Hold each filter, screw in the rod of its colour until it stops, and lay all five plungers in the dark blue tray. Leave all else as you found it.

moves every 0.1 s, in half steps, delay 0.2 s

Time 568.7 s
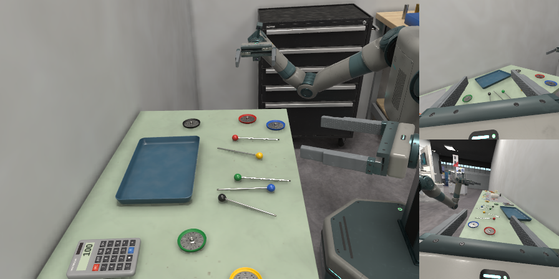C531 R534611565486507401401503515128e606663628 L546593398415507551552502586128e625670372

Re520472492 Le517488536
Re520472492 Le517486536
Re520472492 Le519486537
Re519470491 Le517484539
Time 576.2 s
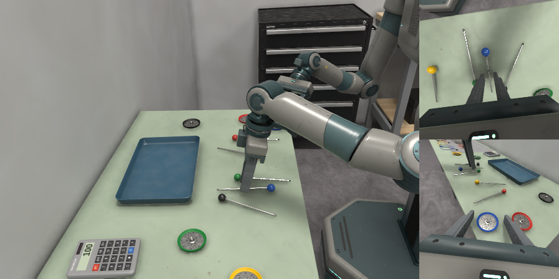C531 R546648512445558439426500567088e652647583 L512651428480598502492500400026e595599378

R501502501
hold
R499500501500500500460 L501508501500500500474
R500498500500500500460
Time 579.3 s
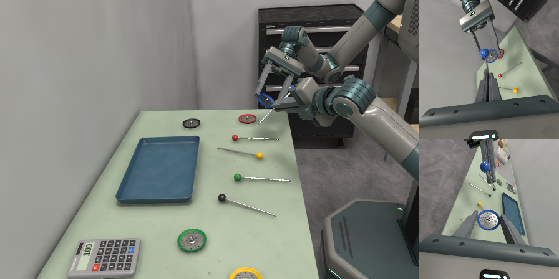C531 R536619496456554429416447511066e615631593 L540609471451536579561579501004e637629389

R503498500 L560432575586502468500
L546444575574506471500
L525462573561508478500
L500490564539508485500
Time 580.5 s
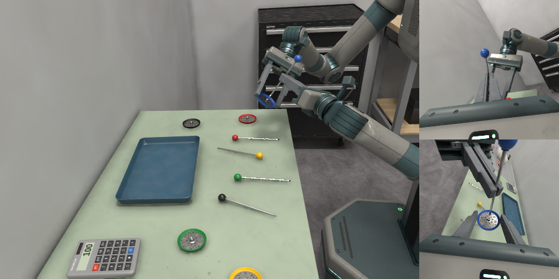C531 R536619496456555429416447511066e615631593 L548598495455487588579539546004e653647425

hold
L498506504500500503500
L497512506
L494516508501500504500
L493516507
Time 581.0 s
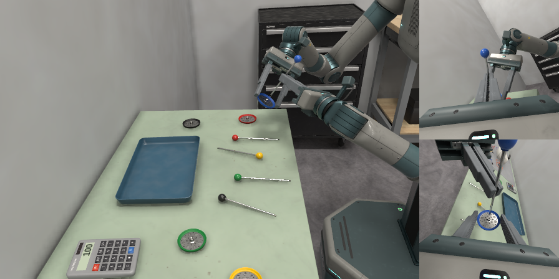C531 R536619496456555429416447511066e615631593 L548599495455487588579540546004e653647425

L493516504
L494512503
L497506503
L499504501497502500500
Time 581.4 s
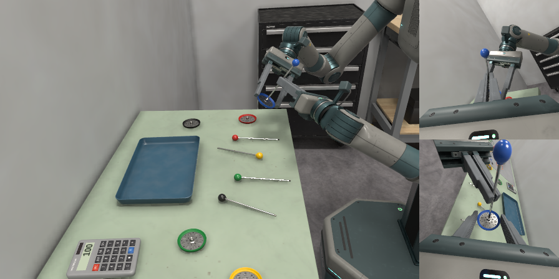C531 R536619496456555429416447511066e615631593 L547602496455486588579541546004e653647427

L500504503493510501500
L501504501484520504500
L503504503476534506500
L503502503470546509500
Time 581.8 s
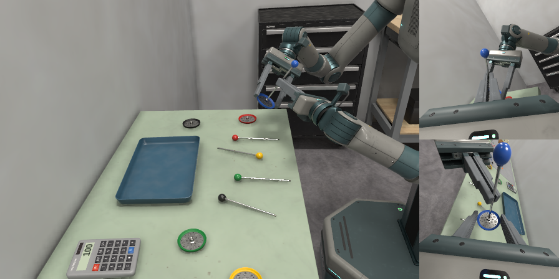C531 R536619496455555430416447511066e615631593 L546602496457486589579541545004e652647426

L503502503466552510500e354452418
L503502503463556510500
L503502503462556512500
L503502503462556512500
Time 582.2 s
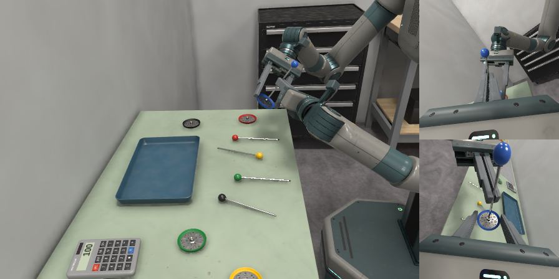C531 R536619496455555430416446512066e615631593 L547603496480498598585550519004e634642413

L503502503463554513500
L504502502464554512500
L504502502464554512500
L504502502462556512500
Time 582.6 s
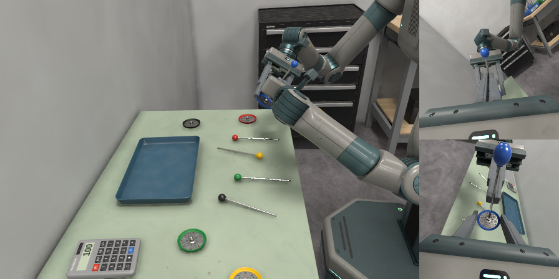C531 R536619496455555430416447512066e615631593 L547603496512519598581555480004e609631405

L504502502463556513500e369408519
L501502501464554512500e378398514
L501502499469546511500e398400506
L501500499476538509500e421412504
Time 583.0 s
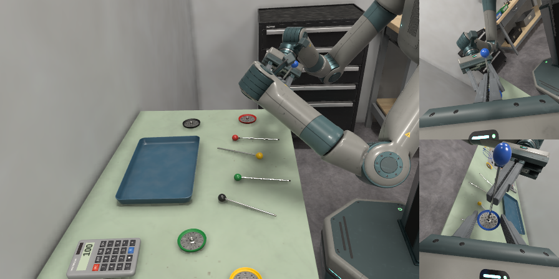C531 R536619496455555430416447512066e615631593 L547603496540539583565551444004e587617406

L506496497484522507500e451438497
L507490499e473458489
L508490500
L506492500499500501500
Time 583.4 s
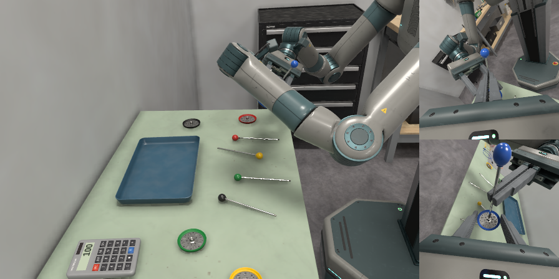C531 R536619496455555430416447512066e615631592 L547603496556552564547544423004e572602406

hold
hold
L504498502500500500536
L504496502
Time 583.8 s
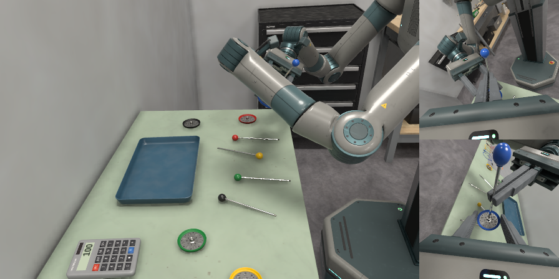C531 R536618495455554429416446511066e615631593 L548602495556554563546543422004e572600405

hold
hold
L501498501
R501500499502502496500 L500496497498492504500e503486477
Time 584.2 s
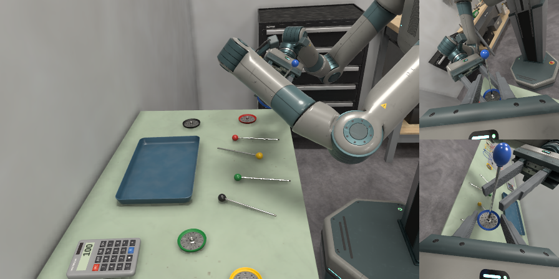C531 R536619496456555429416447511066e615631593 L548602495556554563546543422040e572600405

R499504496506502492500 L497494491498482507500e514476451
R496510490512506483500 L493490479495464513500e536472419
R493516484518506475500 L489486469494448517500e556474402
R491520481521508469500 L483484459488436517500
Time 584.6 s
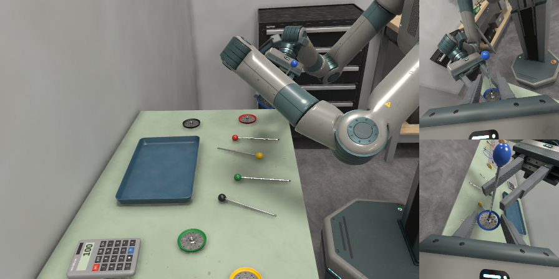C531 R536620495457557430415449511066e614631592 L547602495551556566549544425040e572598401

R489524480525510465500 L476484451483430514500
R489526480525510465500 L467486448473430506500
R489524483525510465500e438456435 L462490445467430501500
R490524484526510467500e441454438 L459492442459432492500
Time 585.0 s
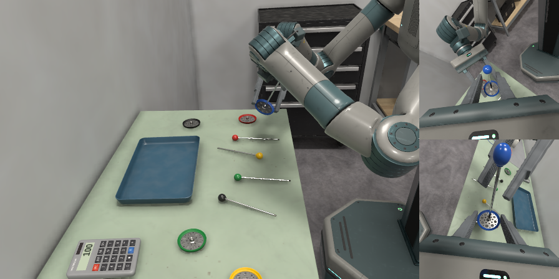C531 R534623492465572440407464510066e605625585 L544600487520565574570544443040e583593384

R490522484525510468500e440446449 L458496441455432485500
R492518486522508474500e444446467 L463498447460428469500
R493512490515506481500e455452482 L471500458470418457500
R499506496509504489500 L485500476484402443500
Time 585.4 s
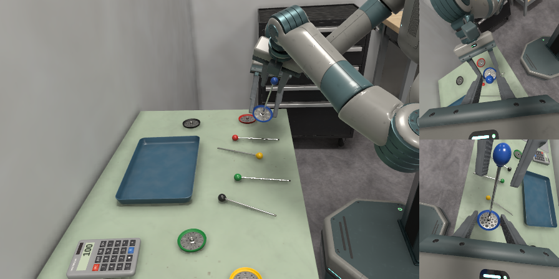C531 R532628488478586454403481511066e594618575 L537599477496580559590529467040e585583376

L495498491497390436500
L501498499506380431500
L504498502509378431500
L503498500509376431500
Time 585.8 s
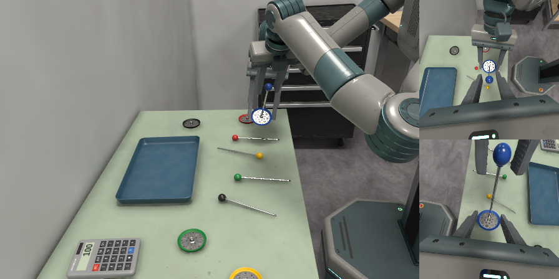C531 R531630487483590459402487513066e589612572 L534599473494587549598496520040e580579377

R501498501 L501498501509376431500
L501498501509376431500
L503498503510376430500
L504498502510376430500
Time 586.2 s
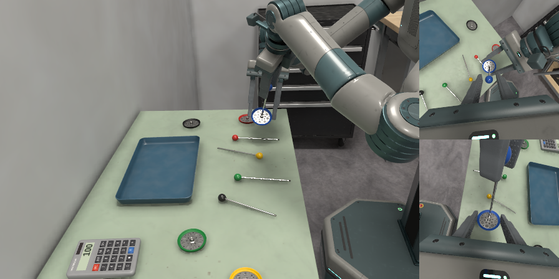C531 R531630487483590459402487513066e589612572 L534599473494587549551461576040e581578377

L504498502510376430500
L503496503507376429500
L503496503507376429500
L503498503507376429500
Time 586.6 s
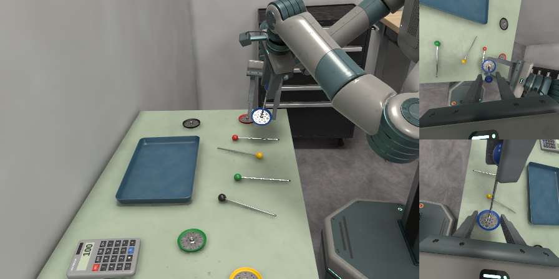C531 R531629487483589459402487513066e589612572 L534599473494587550471451582040e581578377

L501498501509376431500
L503498500509380434500
L503498500509388437500
L504498502507410449500
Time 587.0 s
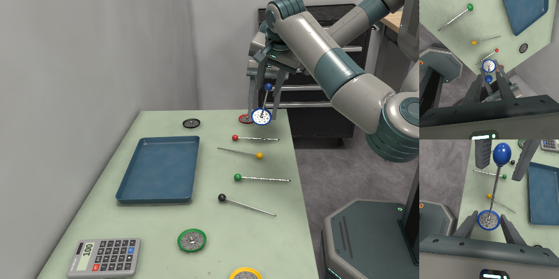C531 R531630487483589459402487513066e589612572 L534599473493587549410474534040e580578377

L503498503505434462500
L503498503502464479500
hold
L501498501500496497500
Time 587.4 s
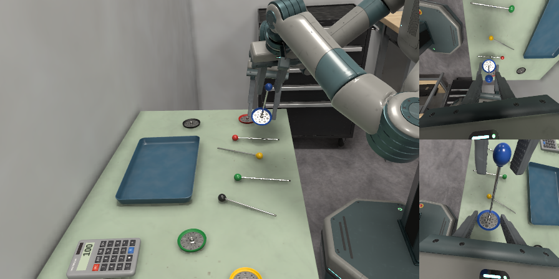C531 R531629487483589459402487513066e589612572 L534599473493587549401501484040e581578377

hold
hold
L504496502500500500460
hold
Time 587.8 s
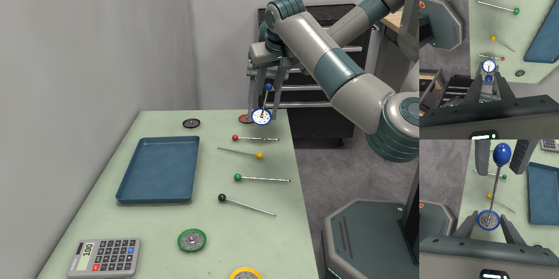C531 R531629487483589459402487513066e589612572 L533599473494587549402504480040e580578377

hold
hold
R501498501500498500500 L501498501498522513500
R503498503499496499500 L501498501495560535500
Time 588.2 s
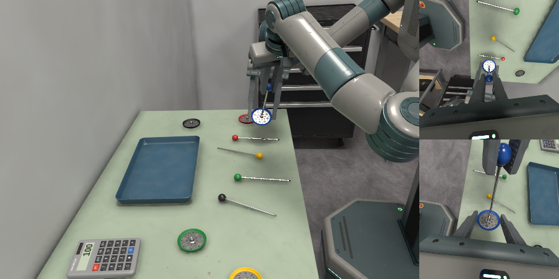C531 R531629487483589459402487513066e589612572 L534599473494587549402504480020e580578377

R503498503500494497500 L503498503493598556500
R504498502502492496500 L503498503491618566500
R504498502500490494500 L503498500490622570500
R503498500500490494500 L503496500490624570500
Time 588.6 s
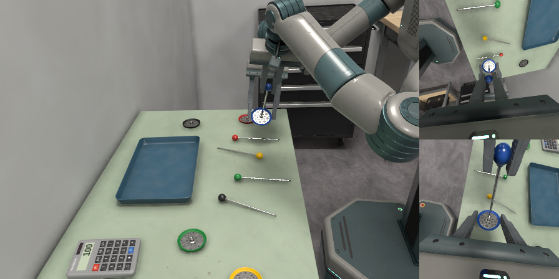C531 R531630487485590458401488511066e589611573 L534599473494587549403484516020e580578377

R503498500502490496500 L501496501491624572500
R504496502502490496500 L501496501491626572500
R504498502502488496500 L503498503491626572500
R504498502502488496500 L503498503490626570500
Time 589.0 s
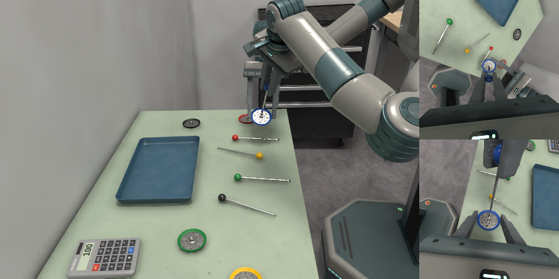C531 R531629487490590458400492505066e587609572 L534599473494587549451454574020e580578377

R504498502502488496500 L501498501490624570500
R504498502502488496500 L501496501491626569500
R504498502502488496500 L501496501493626571500
R506498500502488496500e486480500 L503496500493626571500
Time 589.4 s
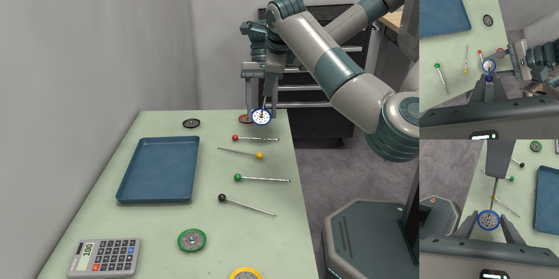C531 R531630487496591458400495499066e585607572 L534600473494587549532456584020e580578377

R504498502502488496500 L504496502493626571500
R504498502502488496500e481472509 L503496503491626569500
R503498503502488496500 L503496503490626570500
R503498503502490496500 L503498503490626570500
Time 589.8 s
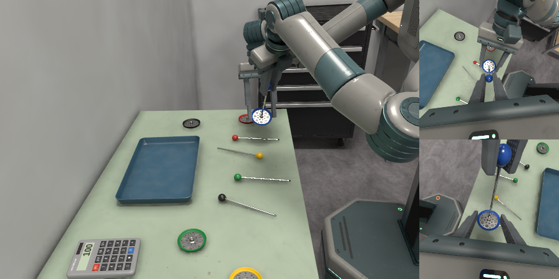C531 R532629487502591458400499492066e583604571 L534599473494587549592486537020e581578377

R504498502502490496500 L503498500491626569500
R504498502502490496500 L503498500491626569500
R504498502500490494500 L503496500491624569500
R503498503500490494500e486476500 L504498502491624572500
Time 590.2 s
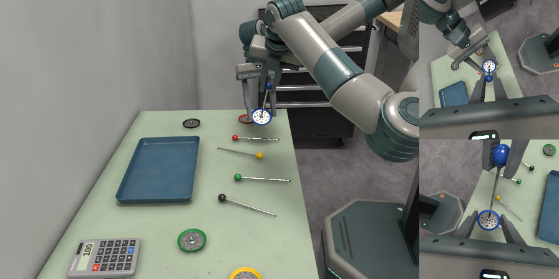C531 R532629487508591459401502486066e581601572 L534599473494587549590526465020e580578377

R503498503500490494500 L503496503491626572500
R503498503500490494500e482468504 L503496503491626572500
R504498502500490494500 L503496500490626570500
R503498503500492494500 L503496500490624570500
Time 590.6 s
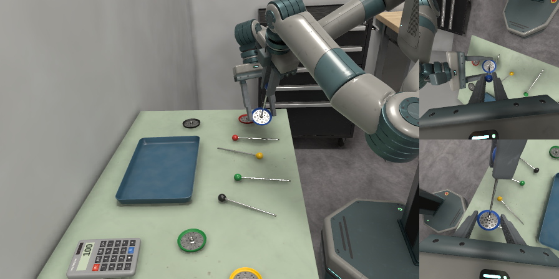C531 R532629487513591460402505480066e579598572 L534599473494587549529549417020e580578377

L503496500491624572500
L503498500490626570500
L503498500493604559500
L501496501493564537500
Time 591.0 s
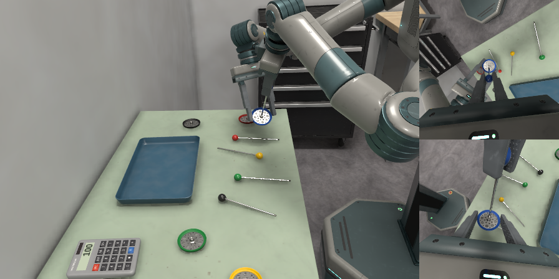C531 R532629487517591461403508475066e577595571 L534599473494587549448539424020e580578377

L503496500497528517500
hold
hold
hold
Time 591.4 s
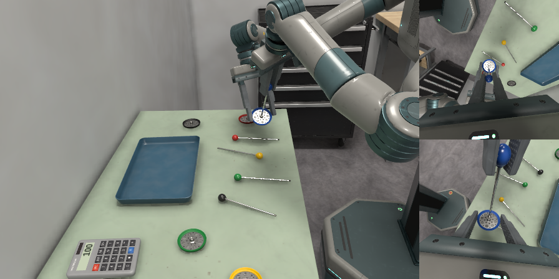C531 R532629487517590461403508476066e577595571 L534599473494587549417523449020e580578377

L503496500500498500513
hold
hold
R503496500
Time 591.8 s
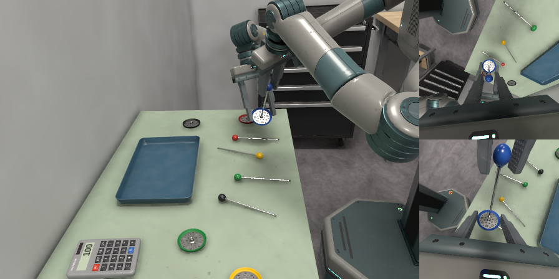C531 R532630487517591461403508476066e577595572 L534599473493587549417523449033e581578377

L503498503500494497500
L503498503502460476500
L503498503504420455500
L503498503507390438500
R501498501500502503500 L503498503509378431500
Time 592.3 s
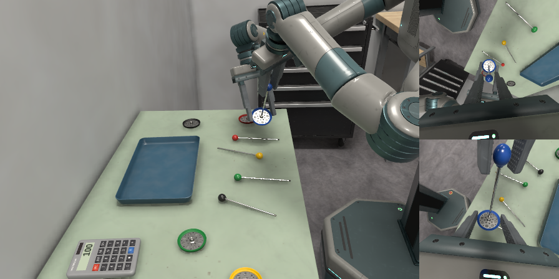C531 R532630487517591461403508476066e577595571 L534599473493587549421525444033e581578377

R501498501498506504500 L504498502510374430500
R501498501500510506500 L503498500509372428500
R504498502498510504500 L503498500509374428500
R504496502500510506500 L503498503509374428500e497508506
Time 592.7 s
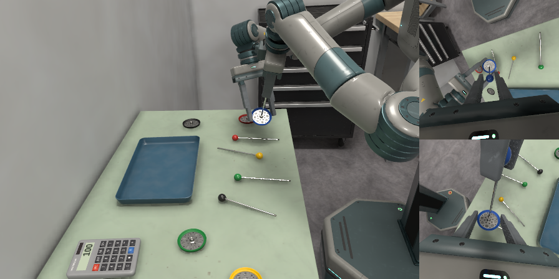C531 R532630487516591461403507477066e578595572 L534599473494587549485548413033e580578377

R501498501500510506500 L503498503510374430500
R501496501498510507500 L503498503509374428500
R501498501497510506500 L503498500509374428500
R501498501497510506500 L503498500509374428500
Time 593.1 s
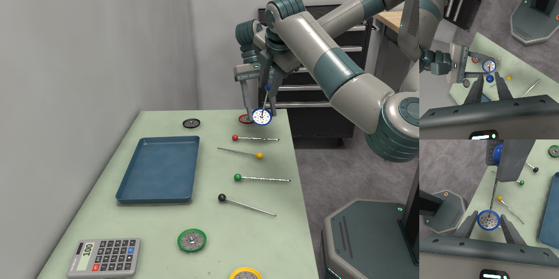C531 R532630487511591460402504483066e579597574 L534599473494587549565541435033e580578377

R501498501498510504500 L503498503507374429500
R501498501500510506500 L503498503507374429500
R501498501500510506500 L503496503507372429500
R501496501498510507500 L501496501509372431500
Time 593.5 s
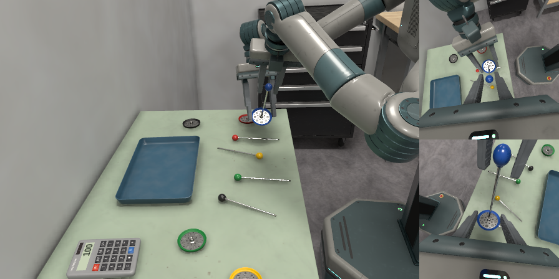C531 R532630487505591458401501489066e580599575 L534599473494587549600506501033e580578377

R501496501498510507500 L503496500509372431500
R501496501498510507500 L503498500510374430500
R501498501500510506500 L504498502510374430500
R501498501500510506500 L503498503509374428500
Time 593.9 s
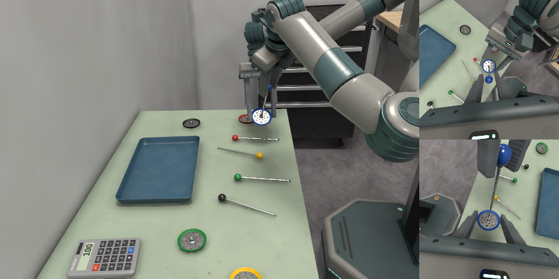C531 R532629487499591458400497495066e581601577 L534599473494587549567468567033e580578377

R501498501500510506500 L503498503509374428500
R503498503498510507500 L503498503509374428500
R501496501498510507500 L501498501509374428500
R501496501497510506500 L501498501507374429500
